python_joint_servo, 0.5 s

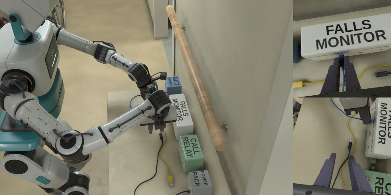R joints 76 47 -63 76 100 -93 -66, 536 -240 120, -3 43 -90, 100 7 0, 32. L joints 66 -8 -64 65 31 -91 62, 596 -72 50, 45 2 -89, 4 -100 0, 11. Torso joints 273. Base. Camera 486 -1132 1026, 2 77 -64, 100 -6 -4
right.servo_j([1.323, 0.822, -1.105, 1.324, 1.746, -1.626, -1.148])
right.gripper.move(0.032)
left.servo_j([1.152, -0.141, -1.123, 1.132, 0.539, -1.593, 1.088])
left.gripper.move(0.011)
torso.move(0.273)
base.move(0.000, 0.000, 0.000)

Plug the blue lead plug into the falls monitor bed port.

right.servo_j([1.327, 0.818, -1.109, 1.324, 1.740, -1.631, -1.143])
right.gripper.move(0.019)
left.gripper.move(0.032)
